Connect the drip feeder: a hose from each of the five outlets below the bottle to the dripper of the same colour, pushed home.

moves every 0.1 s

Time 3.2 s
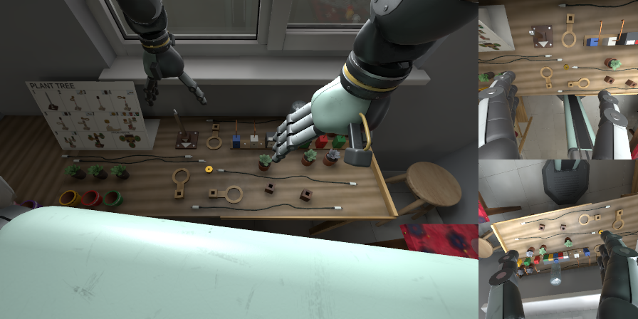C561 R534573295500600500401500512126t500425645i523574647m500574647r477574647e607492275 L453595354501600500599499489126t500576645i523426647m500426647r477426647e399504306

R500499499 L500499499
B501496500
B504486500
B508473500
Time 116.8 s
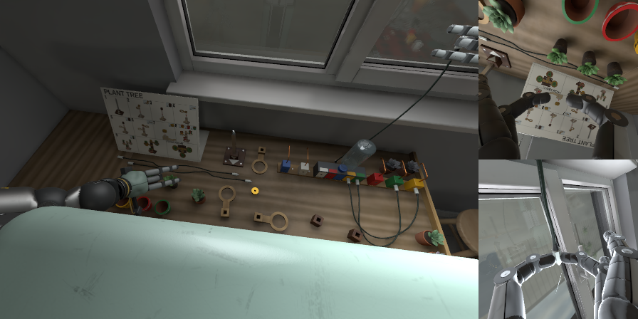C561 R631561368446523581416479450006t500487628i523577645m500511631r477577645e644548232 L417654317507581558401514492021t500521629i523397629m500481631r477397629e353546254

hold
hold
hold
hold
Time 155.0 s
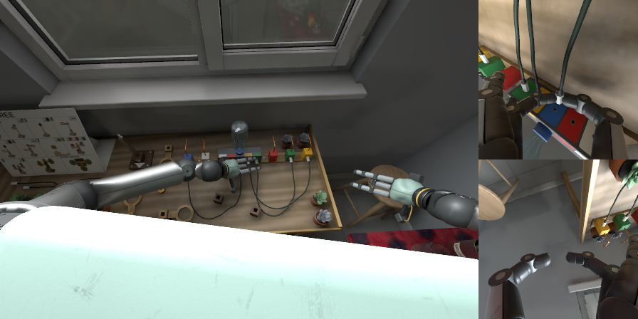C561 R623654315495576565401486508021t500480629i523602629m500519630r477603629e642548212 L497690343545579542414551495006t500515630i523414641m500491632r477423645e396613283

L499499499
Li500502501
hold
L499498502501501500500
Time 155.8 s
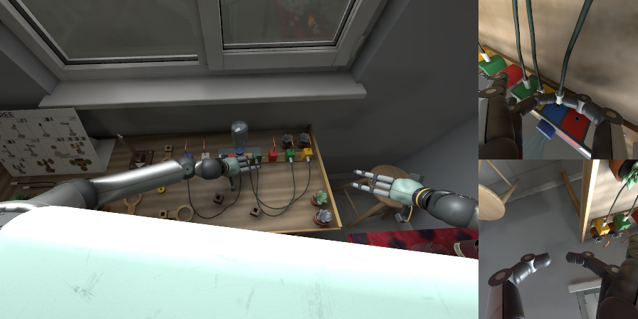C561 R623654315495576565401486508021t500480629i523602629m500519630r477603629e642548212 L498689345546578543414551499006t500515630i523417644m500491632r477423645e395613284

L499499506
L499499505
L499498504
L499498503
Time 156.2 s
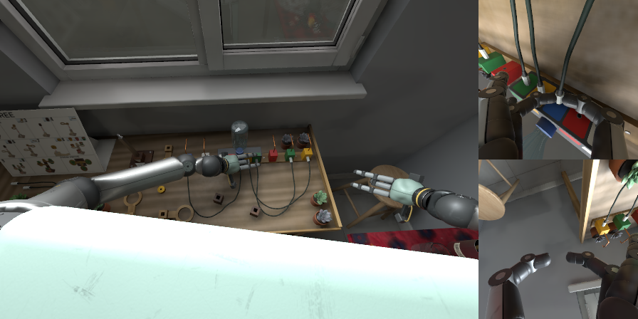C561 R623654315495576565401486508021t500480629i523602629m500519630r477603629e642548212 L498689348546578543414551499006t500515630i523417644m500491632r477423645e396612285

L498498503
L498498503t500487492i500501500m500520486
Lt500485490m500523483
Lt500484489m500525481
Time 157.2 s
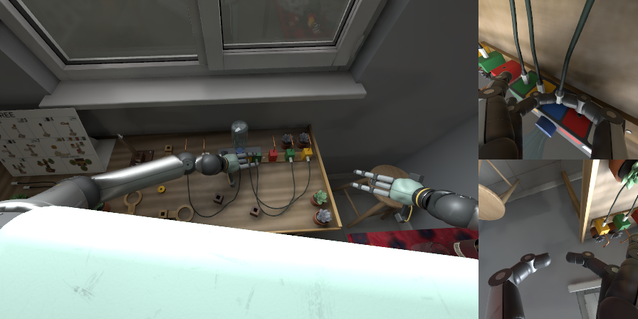C561 R623654315495576565401486508021t500480629i523602629m500519630r477603629e642548212 L497689349546578543414551499006t500514630i523422645m500490632r477423645e396612286

L498498509
L498498509
L498497510
L498497512
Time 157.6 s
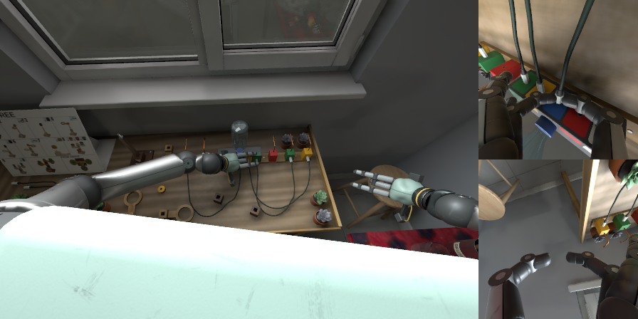C561 R623654316495576565401486508021t500480629i523602629m500519630r477603629e642549213 L497689350546578542414551500006t500514630i523422645m500490632r477423645e397612287

L498497513
L498497512
L498497510
hold
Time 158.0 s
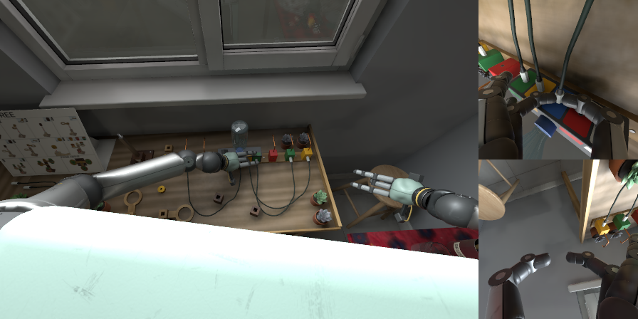C561 R623654316495576565401486508021t500480629i523602629m500519630r477603629e642549213 L497689351546578542414551499006t500514630i523422645m500490632r477423645e397612287

hold
hold
L498498505
L498498502
L499499499
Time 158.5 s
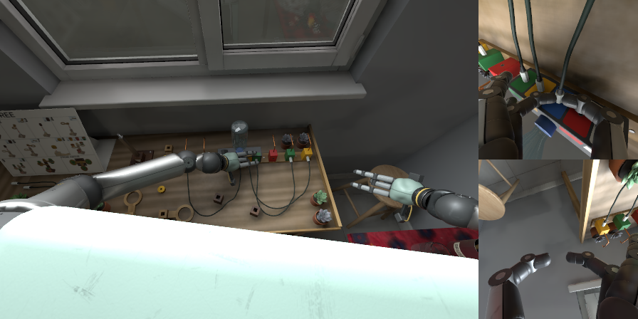C561 R623654316495576565401486508021t500480629i523602629m500519630r477603629e642548213 L497689351546578543414551499006t500514630i523422645m500490632r477423645e397612286

L499500496
hold
Lt500482486m500529476
Lt500480485m500531473
Lt500480484
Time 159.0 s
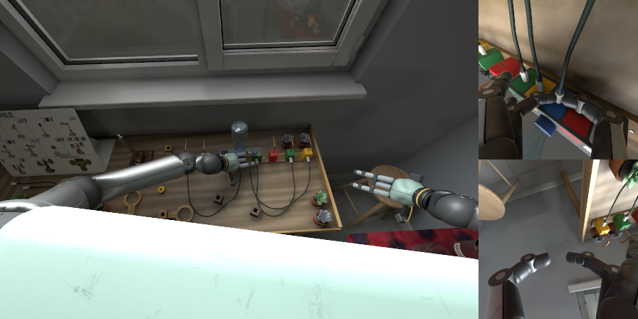C561 R623654315495576565401486508021t500480629i523602629m500519630r477603629e642548212 L497689350546577544414551499006t500514630i523422645m500490632r477423645e397612285

L499499499
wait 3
Lt500482487m500528478
Lt500492495m500513492
Lt500501500m500501500
Lm500499500
Lt500501500
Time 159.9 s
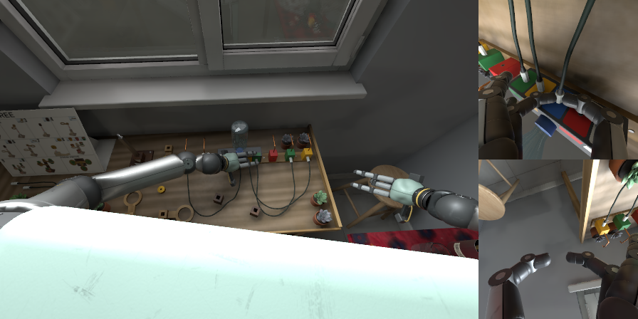C561 R623654315495576565401486508021t500480629i523602629m500519630r477603629e642548212 L497689350546578543414551499007t500515630i523422645m500490632r477423645e397612285

Lt500501500m500499500
Lt500502499i500498499m500498499r500498499
Lt500506499i500493497m500493499r500493497
Lt500508499i500487493m500490498r500486492
Lt500505499i500486492m500493499r500486492
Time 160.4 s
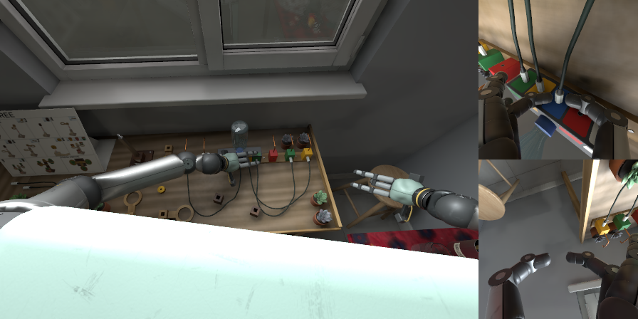C561 R623654315495576565401486508021t500480629i523602629m500519630r477603629e642548212 L497689350546578543414551499021t500521629i523414641m500482631r477414641e397612285

Lt500501500i500487491m500497500r500487491
Lt500499500i500489492r500489492
L499499499i500492494m500501500r500491493
L496493492
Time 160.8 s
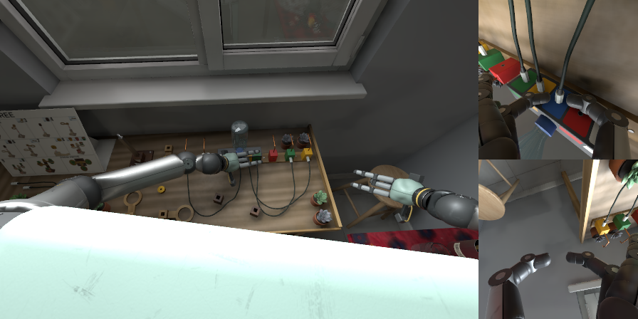C561 R623654315495576565401486508021t500480629i523602629m500519630r477603629e642548212 L497688350546578543414551499022t500521629i523402632m500481631r477402632e397612285

L491485484i500496498r500496497
L484476478501503501500i500497498r500497498
L477472475501506502500i500497498
L466482481501512503500r500499499
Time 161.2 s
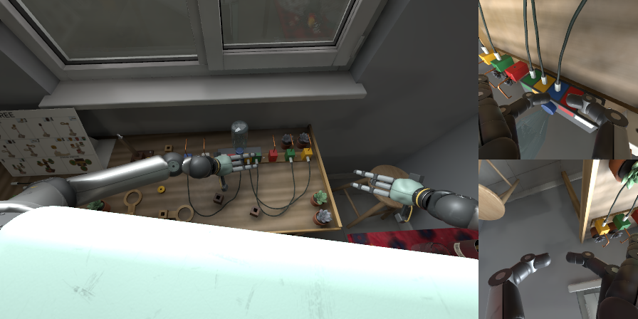C561 R623654315495576565401486508021t500480629i523602629m500519630r477603629e642548212 L490678341547578541413549505022t500521629i523398629m500481631r477398629e387607282

L455496490501519505500
L448502495502522507500
L445503496503523507500
L445503495503523506500
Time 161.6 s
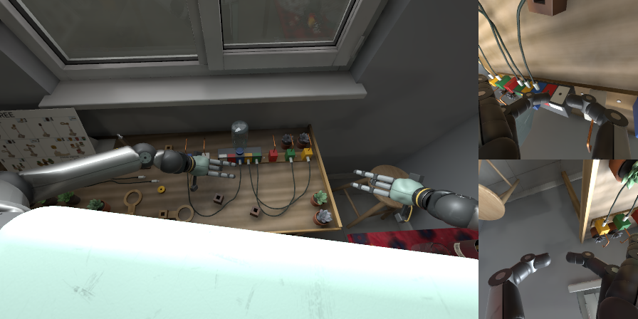C561 R623654315495576565401486508021t500480629i523602629m500519630r477603629e642548212 L468679338550582528415540535022t500521629i523397629m500481631r477398629e374593279

L447502494503523506500
L447502495504523506500
L446502496505523505500
L447502495505522504500
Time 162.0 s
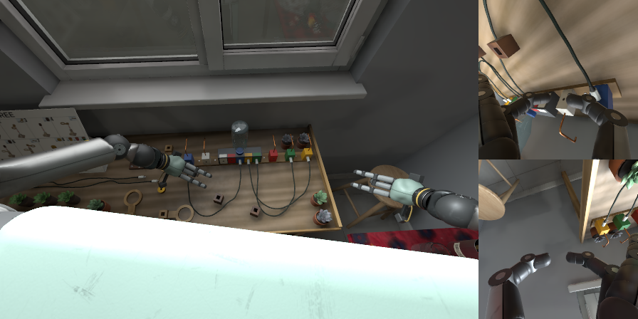C561 R623654315495576565401486508021t500480629i523602629m500519630r477603629e642548212 L445680335551585516430530564022t500521629i523397629m500481631r477398629e366582276

L447502495506522504500
L448503495506522504500
L447503495507522504500
L448504495507522503500
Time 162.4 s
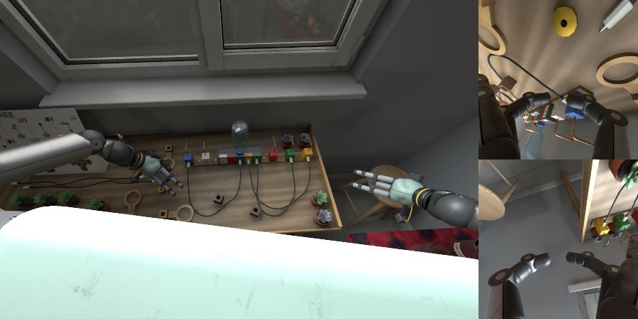C561 R623654315495576565401486508021t500480629i523602629m500519630r477603629e642548212 L422681333550586507454519586022t500521629i523397629m500481631r477398629e362574273

L448506495507522502500
L449509495507522501500
L451511496507521501500
L466516497505515501500
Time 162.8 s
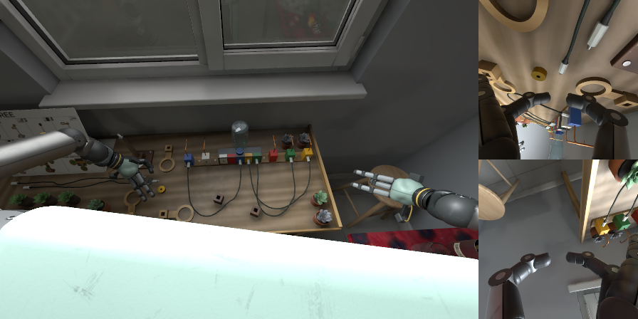C561 R623654315495576565401486508021t500480629i523602629m500519630r477603629e642548212 L400685331549587500482510598022t500521629i523397629m500481631r477398629e362572274

L484521498502507501500
L496516498
L499506499501501501500
hold
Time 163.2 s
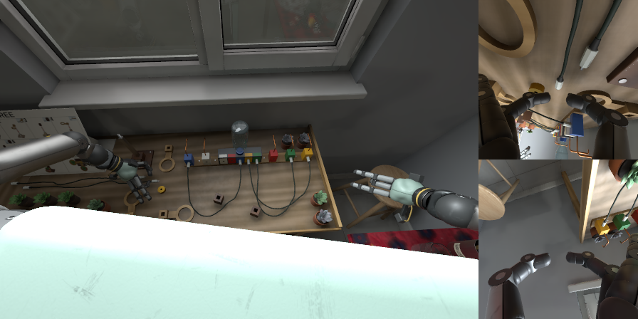C561 R623654315495576565401486508021t500480629i523602629m500519630r477603629e642548212 L398691331549587499487508599022t500521629i523397629m500481631r477398629e364576276

L500499499500500500500
L500499499
hold
L501505499
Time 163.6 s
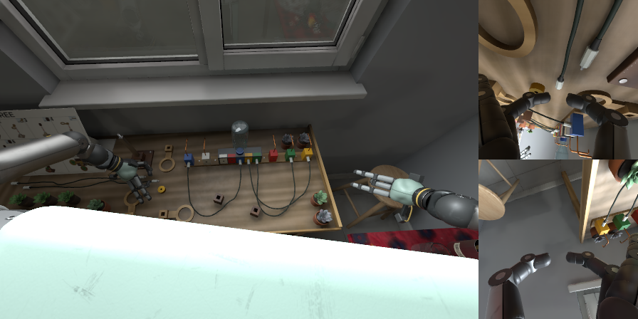C561 R623654315495576565401486508021t500480629i523602629m500519630r477603629e642548212 L398691331549587499487509599022t500521629i523397629m500481631r477398629e364576276

L503511498500501500500
L504515498e507509508
L502514499500501500500e507507508
L500511500
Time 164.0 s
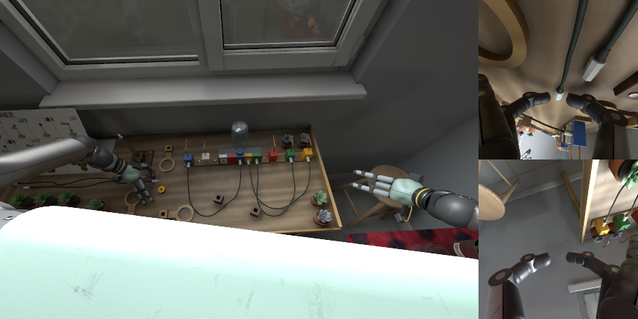C561 R623654315495576565401486508021t500480629i523602629m500519630r477603629e642548212 L399697331549587498488509599022t500521629i523397629m500481631r477398629e366579278

L500508499
L500504498
hold
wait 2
Lt500498501m500503500
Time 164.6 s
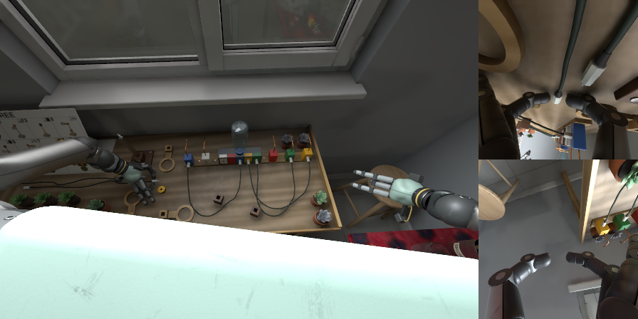C561 R623654315495576565401486508021t500480629i523602629m500519630r477603629e642548212 L399698331549587499488508599021t500520628i523397629m500481631r477398629e367581279

Lt500496501m500505500
Lm500505500
Lm500505500
Lt500497501m500505500
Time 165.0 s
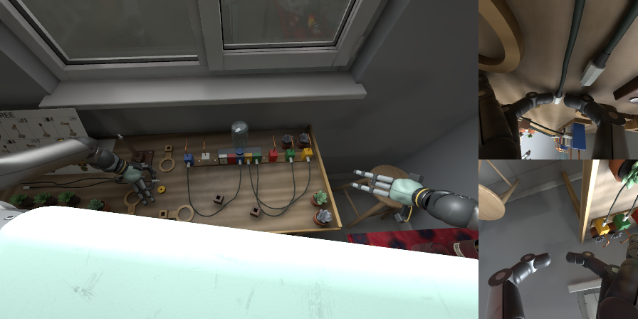C561 R623654315495576565401486508021t500480629i523602629m500519630r477603629e642548212 L399698331549587499488508599013t500517628i523397629m500486631r477398629e367581279

Lt500497501m500505500
Lm500505500
L500503497t500500499m500503498
Lt500493495i500502502m500515490r500503503
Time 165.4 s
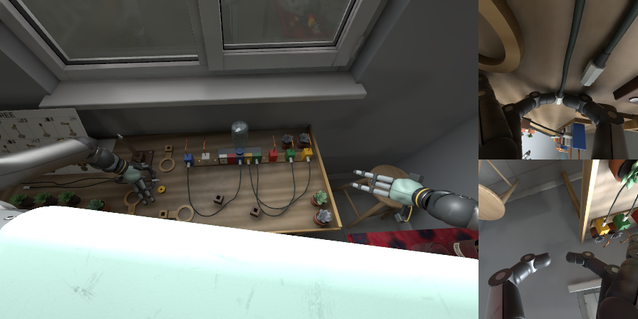C561 R623654315495576565401486508021t500480629i523602629m500519630r477603629e642548212 L399698331549587499488508599008t500515628i523397629m500489632r477398629e367581279

L500504497t500486491i500505505m500524481r500505504
Lt500482489i500508506m500527477r500506505
Li500508506r500506505
L500504497t500482489i500506505m500529477r500506505
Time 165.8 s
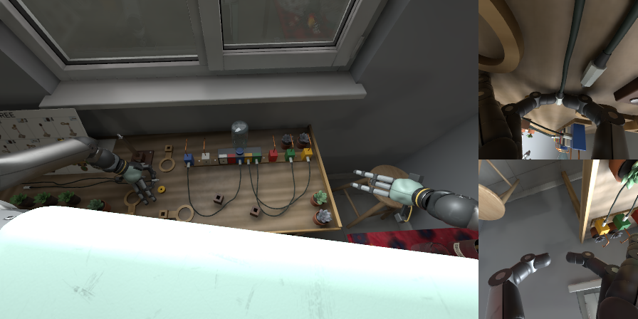C561 R623654315495576565401486508021t500480629i523602629m500519630r477603629e642549213 L399698331549587498488509599007t500515627i523400632m500490630r477403634e367581280

L500505497i500506505r500507505
Lr500507505
Lr500507504
Li500506505r500507504
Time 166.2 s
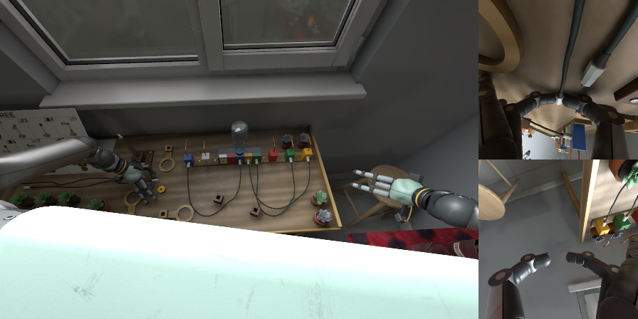C561 R623654315495576565401486508021t500480629i523602629m500519630r477603629e642549213 L399698331549587498488509599007t500515628i523401632m500490631r477411639e367581280

Lm500529476r500507504
Lr500507504
L499497499i500508506r500507504
L499488498
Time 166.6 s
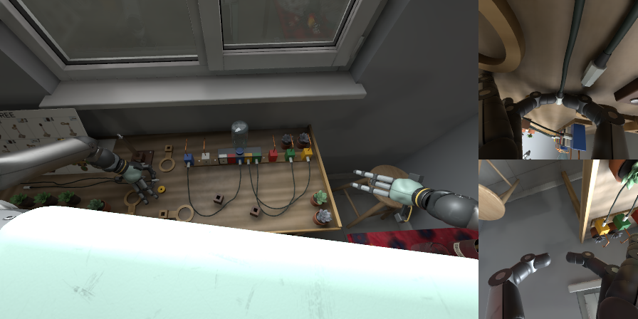C561 R623654315495576565401486508021t500480629i523602629m500519630r477603629e642549213 L399698331549587497488510599006t500515628i523403634m500490631r477419644e367581280

L502477499t500482488i500508506r500503501
L507466498500498500500t500484490i500507504m500526479r500502501
L518462501499496500500t500487492i500507504m500522484r500503501
L533470503498493500500t500491495m500517489r500505502
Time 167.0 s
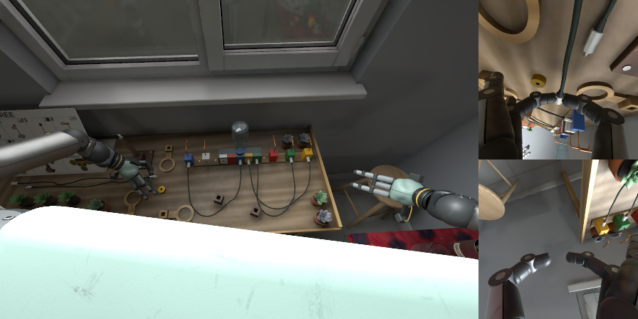C561 R624654315495576565401486508021t500480629i523602629m500519630r477603629e643548212 L403686331549587499485510598006t500515628i523413641m500490631r477422645e362573275

L544479505496490500500t500492495i500506503m500515490r500503501
L549484505496489500500i500505503r500501500
L550486506496489500500t500491495i500505502r500498499
L550489505495488499500
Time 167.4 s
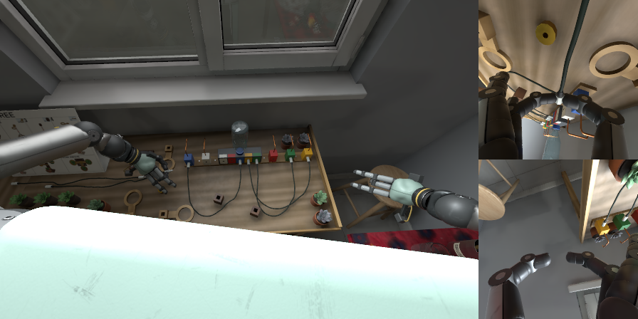C561 R623654315495576565401486508021t500480629i523602629m500519630r477603629e642548212 L423678334548588502470515594006t500515628i523419644m500490631r477425646e363573276

L549491504495486498500
L547494504495485498500i500502501
L544498503495484498500t500490494m500517488
L541500503495483497500t500489494i500502501m500518487
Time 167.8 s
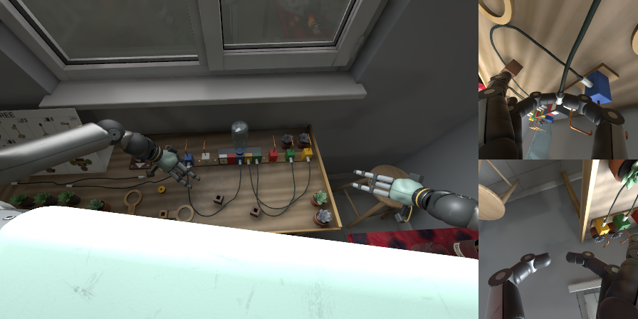C561 R623654315495576565401486508021t500480629i523602629m500519630r477603629e642548212 L444676336550587506450523584006t500515628i523422645m500491631r477423646e367579280

L538502502495483497500t500490494m500517488
L534504501495483496500t500488493m500520485e511515507
L532505501495483496500t500490494i500501500m500517488
L530506501496484496500
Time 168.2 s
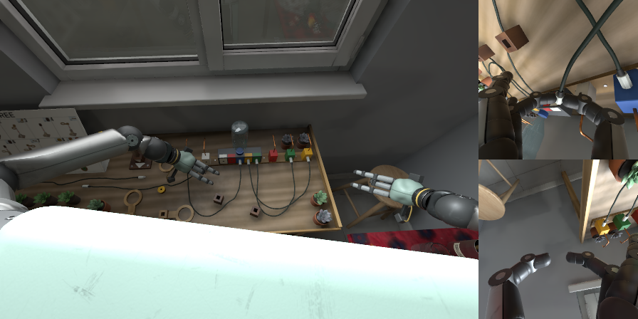C561 R623654315495576565401486508021t500480629i523602629m500519630r477603629e642548212 L459678338552585512432532566006t500515628i523423645m500491631r477423646e371586283

L529507501496483495500t500492495m500515490
L527508500497483495500
L527508500497483495500i500499500
L527508500497484495500t500491495
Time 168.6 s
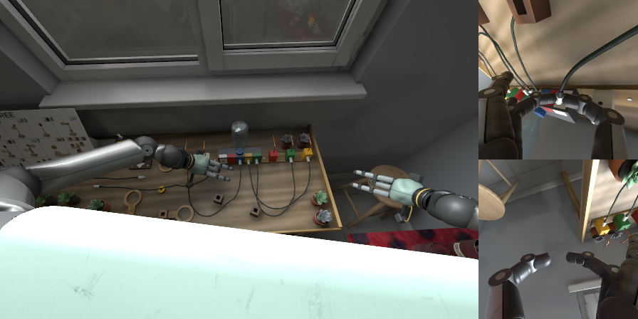C561 R623654315495576565401486508021t500480629i523602629m500519630r477603629e642548212 L470681338553582520422539548006t500515628i523424645m500491631r477423646e376594282

L527508501497483495500
L526508501498483495500r500499500
L524508502499483495500
L519508502499482496500t500490494m500517488
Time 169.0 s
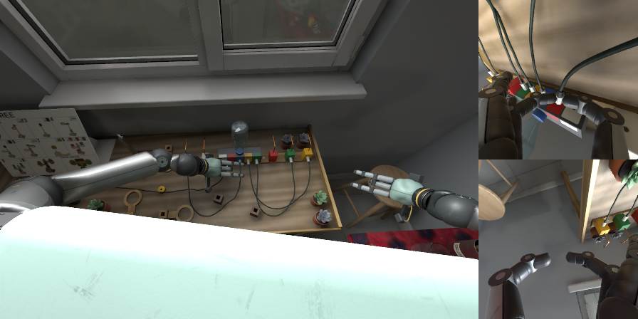C561 R623654315495576565401486508021t500480629i523602629m500519630r477603629e642548212 L484685340553579532415548523006t500515628i523423645m500491631r477422645e383604281

L513508503500483497500t500491495m500516489
L509508503500484498500t500489493m500519486
L507507503500485499500t500490495i500501500m500516489r500501500
L504504502501488500500m500517488e510509497
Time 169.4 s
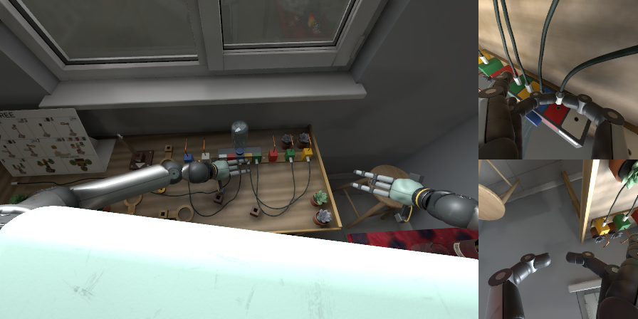C561 R623654315495576565401486508021t500480629i523602629m500519630r477603629e642548212 L488689342546577544414551501006t500515628i523423645m500491631r477423646e388611277

L501503501501492501500t500491495m500515489
Li500499500m500515490
L499500499500499500500r500499500
hold
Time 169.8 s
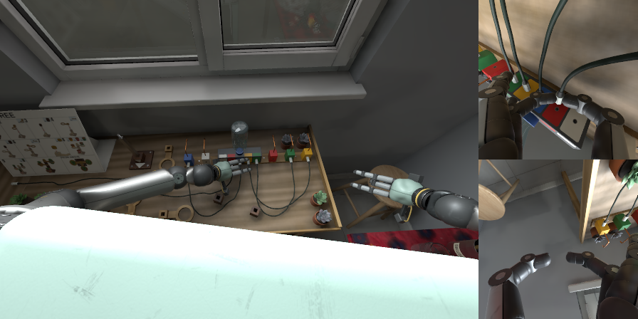C561 R623654315495576565401486508021t500480629i523602629m500519630r477603629e642549212 L489690342542577547413550495006t500515629i523422645m500491631r477423645e390612277

hold
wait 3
L499499502
L499498505
L499497507501499500500
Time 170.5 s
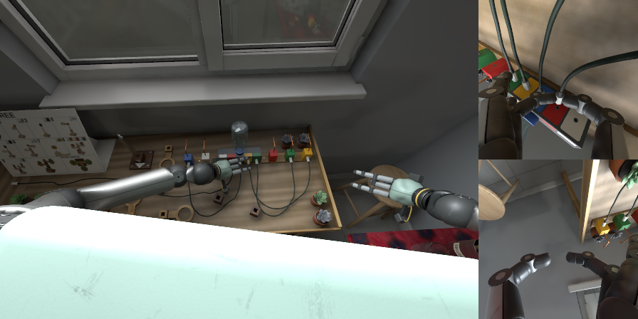C561 R623654315495576565401486508021t500480629i523602629m500519630r477603629e642548212 L489690344542577548413550495006t500515629i523422645m500491631r477422646e390612277

L498497506
L498498506
L499498507
L499499506
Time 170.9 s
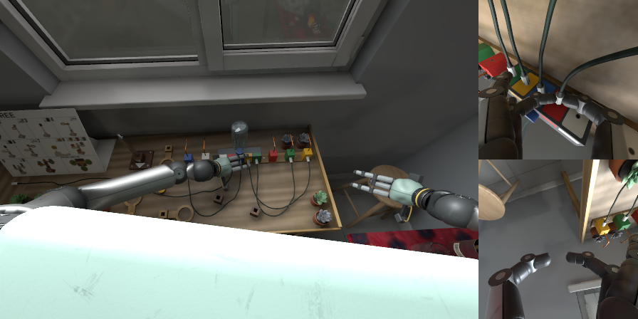C561 R623654315495576565401486508021t500480629i523602629m500519630r477603629e642548212 L489689347541577548413550495006t500515629i523422645m500491631r477422646e391612278

L499499504
L499498503
L498498503t500489494m500518488
Lt500487492m500520485
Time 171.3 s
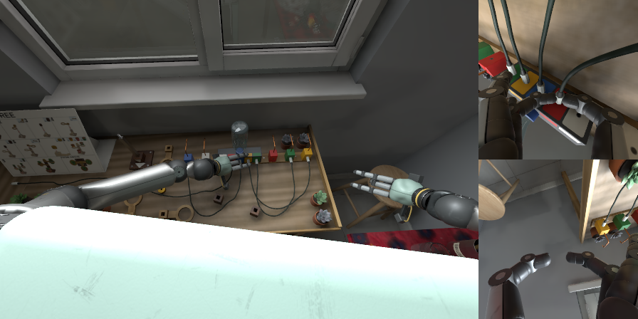C561 R623654315495576565401486508021t500480629i523602629m500519630r477603629e642549213 L488689348542577548413550495006t500515629i523422645m500491631r477422646e391612279

L499499503t500486491m500523482
Lt500484489m500525479
Lt500482488m500528477
Lt500481487m500529475
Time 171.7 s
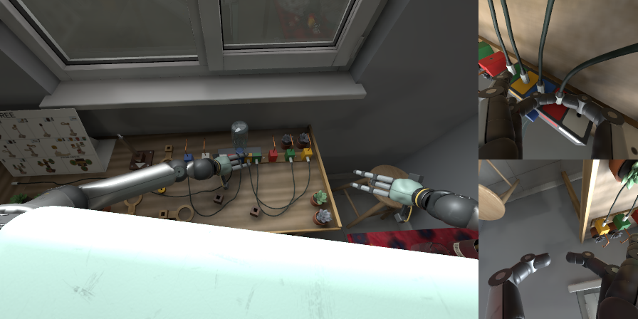C561 R623654315495576565401486508021t500480629i523602629m500519630r477603629e642549213 L488689348541577548413550495006t500515628i523422646m500490631r477422646e391612279

L499499504
L498498505
L498498507
L498498508
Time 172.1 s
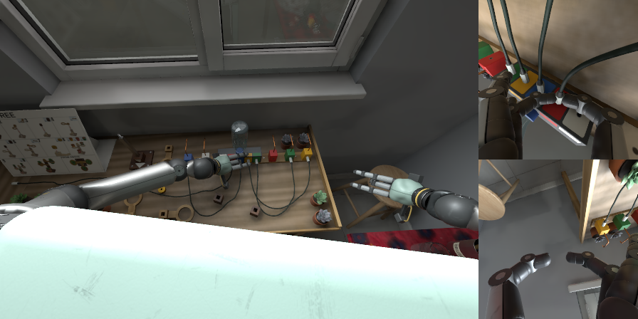C561 R623654315495576565401486508021t500480629i523602629m500519630r477603629e642549213 L488689349542577548413550495006t500515629i523422646m500490631r477422646e391612280

L498498509
L498498510
hold
hold
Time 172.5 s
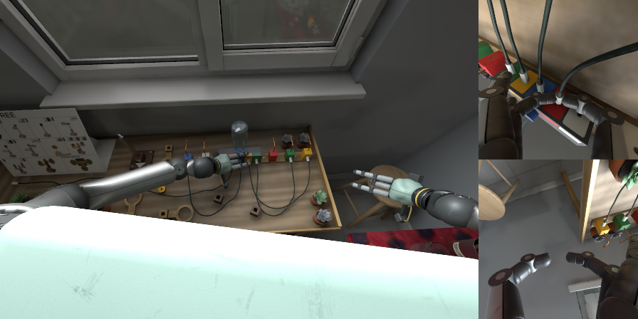C561 R623654316495576565401486508021t500480629i523602629m500519630r477603629e642549213 L488689349542578548413550495006t500515629i523422646m500490631r477422646e391612281

L498498510
L498498511
L499498509
hold
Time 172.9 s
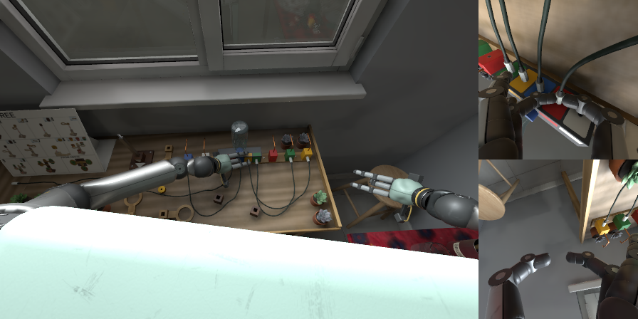C561 R623654316495576565401486508021t500480629i523602629m500519630r477603629e642549213 L488689350542578548413549495006t500515629i523422646m500491631r477422646e392612281

L498497507
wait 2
L498498504
L499499501
L499499499
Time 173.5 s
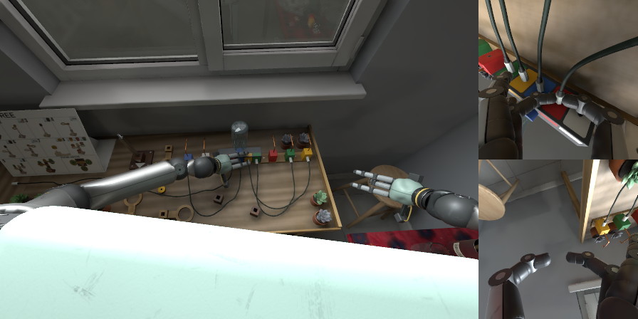C561 R623654315495576565401486508021t500480629i523602629m500519630r477603629e642549213 L488689350541577548413550495006t500515629i523422646m500491631r477422646e392612280

L499500497
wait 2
Lt500486490m500523483
Lt500495497m500509495
Lt500501500m500501500
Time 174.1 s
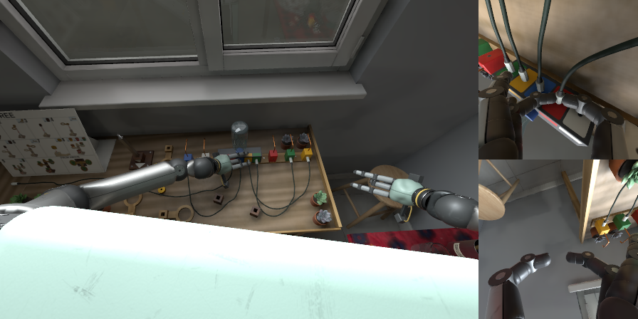C561 R623654315495576565401486508021t500480629i523602629m500519630r477603629e642548212 L488689349541577549413550495006t500515629i523422646m500490631r477422646e392612279

Lm500499500
Lt500501500
Lt500501500m500499500
Lt500504500m500497500
Lt500508500i500492496m500492499r500492496
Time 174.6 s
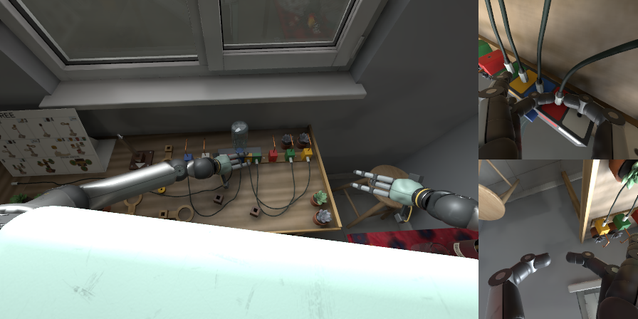C561 R623654315495576565401486508021t500480629i523602629m500519630r477603629e642548212 L488689349541577548413550495012t500517629i523422645m500488632r477422645e391612279

Li500486492m500490499r500486492
Lt500503500i500484491m500494499r500486492
Lt500499500i500487491m500498500r500487491
Li500488491r500487491
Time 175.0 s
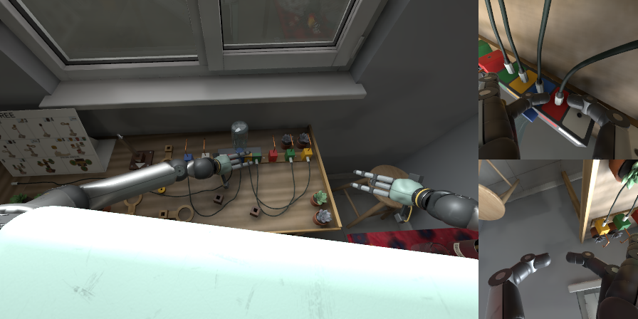C561 R623654315495576565401486508021t500480629i523602629m500519630r477603629e642548212 L488689349541577548413550495024t500522629i523407637m500480631r477408638e391612279

L499498498i500491493r500490492
L496491492i500493494r500493494
L491482485
L485474478500498500500r500498498
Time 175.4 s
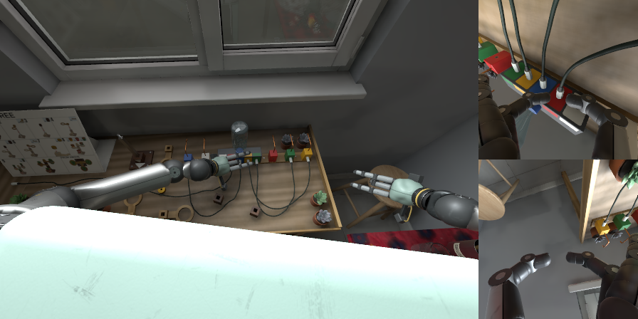C561 R623654315495576565401486508021t500480629i523602629m500519630r477603629e642548212 L486684345541577548413550495021t500520629i523398630m500481631r477399630e388610278

L479472473499495501500
L468481474498490503500
L458493479497485505500
L452500482497482505500e479483485
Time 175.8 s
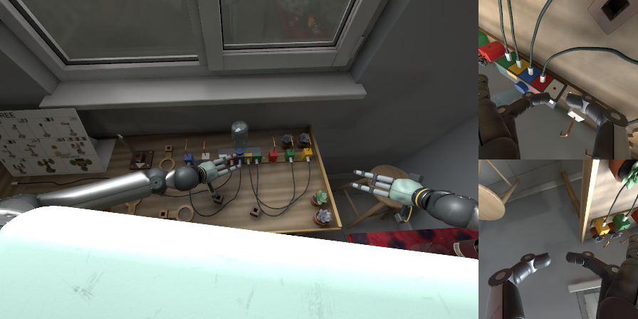C561 R623654315495576565401486508021t500480629i523602629m500519630r477603629e642549213 L471678335529581552413545478021t500520629i523398629m500481631r477398629e378604271

L451501483496481505500
L450501485496481504500
L451500486496482504500
L450500488495482504500
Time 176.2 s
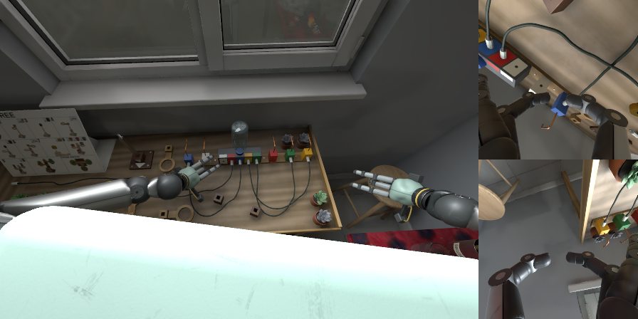C561 R623654315495576565401486508021t500480629i523602629m500519630r477603629e642549213 L449678328509585552421538452021t500520629i523398629m500481631r477398629e369595265

L450501490494481504500
L450501492494481504500
L449501492494481504500
L450501492494481503500
